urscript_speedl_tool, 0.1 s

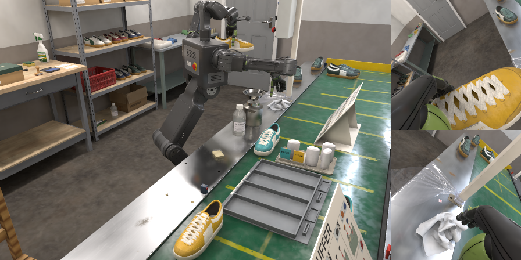R 525 699 2038, -1 100 2, 59 -1 81, 96, tips 16 -13 123, 21 106 124, 4 106 125, -12 107 122, -28 104 102. L 249 393 2173, -2 100 1, -16 1 -99, 74, tips 15 0 124, 21 -89 125, 4 -88 126, -12 -89 122, -27 -89 109. Base. Camera 837, -1 43 90, 100 1 0

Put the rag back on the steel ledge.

speedl(in_tool([-0.005, 0.001, 0.002, 0.00, 0.00, 0.00]), a=5) # right
rq_move(0) # right
set_thumb([0.000, 0.000, 0.000]) # right
set_index([0.000, 0.000, 0.000]) # right
set_middle([0.000, 0.000, 0.000]) # right
set_ring([0.000, 0.000, 0.000]) # right
set_little([0.000, 0.000, 0.000]) # right
speedl(in_tool([0.000, 0.000, 0.000, 0.00, 0.00, 0.00]), a=5) # left
rq_move(98) # left
set_thumb([0.000, 0.000, 0.000]) # left
set_index([0.000, 0.000, 0.000]) # left
set_middle([0.000, 0.000, 0.000]) # left
set_ring([0.000, 0.000, 0.000]) # left
set_little([0.000, 0.000, 0.000]) # left
set_base([0.007, -0.041, -0.29])
